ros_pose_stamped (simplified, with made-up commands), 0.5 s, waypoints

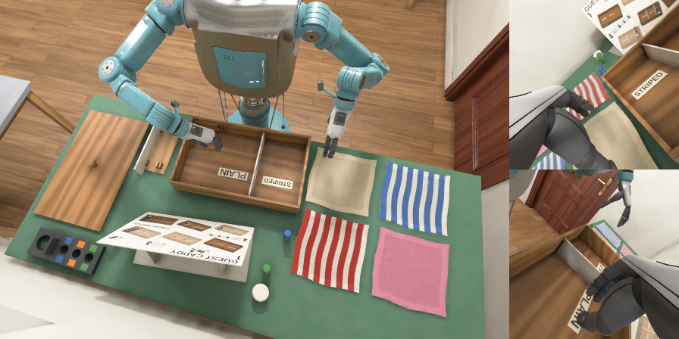R 447 -53 143, 0 8 -100, -1 100 8, 27, tips 15 26 125, 21 68 126, 4 68 125. L 364 363 180, 0 0 -100, -100 0 0, 96, tips 15 12 123, 21 -106 124, 4 -106 125. Base. Camera 862 242 1063, -36 -12 -93, -21 98 -4
right_pose: {position: {x: 0.4468, y: -0.0525, z: 0.1431}, orientation: {x: -0.006, y: 0.999, z: 0.041, w: 0.001}}
right_gripper: {position: 0.0275}
right_thumb: {thumb_x: 0.0151, thumb_y: 0.0258, thumb_z: 0.1245}
right_index: {index_x: 0.0210, index_y: 0.0685, index_z: 0.1258}
right_middle: {middle_x: 0.0040, middle_y: 0.0682, middle_z: 0.1253}
left_pose: {position: {x: 0.3636, y: 0.3632, z: 0.1797}, orientation: {x: 0.707, y: -0.707, z: 0.001, w: 0.001}}
left_gripper: {position: 0.0960}
left_thumb: {thumb_x: 0.0151, thumb_y: 0.0120, thumb_z: 0.1231}
left_index: {index_x: 0.0212, index_y: -0.1057, index_z: 0.1242}
left_middle: {middle_x: 0.0041, middle_y: -0.1062, middle_z: 0.1253}
base: {forward: 0.0000, left: 0.0000, turn_left: 0.000}

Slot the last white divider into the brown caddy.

right_pose: {position: {x: 0.4385, y: -0.2504, z: 0.1428}, orientation: {x: 0.003, y: 0.999, z: 0.036, w: -0.003}}
right_gripper: {position: 0.0277}
right_thumb: {thumb_x: 0.0153, thumb_y: 0.0264, thumb_z: 0.1245}
right_index: {index_x: 0.0209, index_y: 0.0686, index_z: 0.1258}
right_middle: {middle_x: 0.0040, middle_y: 0.0676, middle_z: 0.1252}
left_pose: {position: {x: 0.3636, y: 0.3632, z: 0.1797}, orientation: {x: 0.707, y: -0.707, z: 0.000, w: 0.001}}
